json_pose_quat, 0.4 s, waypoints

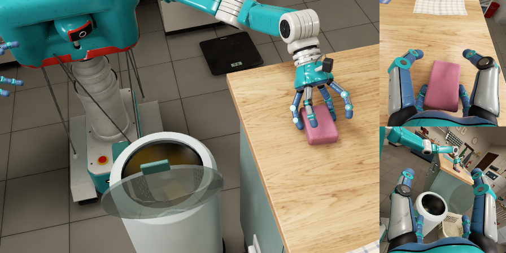R 398 -119 983, 17 98 -12, 95 -20 -25, 126, tips 0 -73 123, 72 0 123, 0 72 123, -72 0 123. L 724 582 944, 79 5 -61, 48 -65 58, 97, tips 0 56 123, 55 0 123, 0 -55 124, -55 0 124. Camera 1293 242 1702, -64 5 -77, 18 98 -9
{"right": {"position": [0.398, -0.119, 0.983], "rotation": [0.487, -0.630, -0.406, -0.449], "gripper": 0.126, "thumb": [0.000, -0.073, 0.123], "index": [0.072, 0.000, 0.123], "middle": [0.000, 0.072, 0.123], "ring": [-0.072, 0.000, 0.123]}, "left": {"position": [0.724, 0.582, 0.944], "rotation": [0.164, 0.811, 0.382, 0.411], "gripper": 0.097, "thumb": [0.000, 0.056, 0.123], "index": [0.055, 0.000, 0.123], "middle": [0.000, -0.055, 0.124], "ring": [-0.055, 0.000, 0.124]}}

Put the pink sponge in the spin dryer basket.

{"right": {"position": [0.397, -0.119, 0.984], "rotation": [0.486, -0.630, -0.406, -0.450]}, "left": {"position": [0.721, 0.582, 0.941], "rotation": [0.169, 0.814, 0.378, 0.407], "gripper": 0.088, "thumb": [0.000, 0.052, 0.123], "index": [0.050, 0.000, 0.124], "middle": [0.000, -0.049, 0.124], "ring": [-0.049, 0.000, 0.124]}}
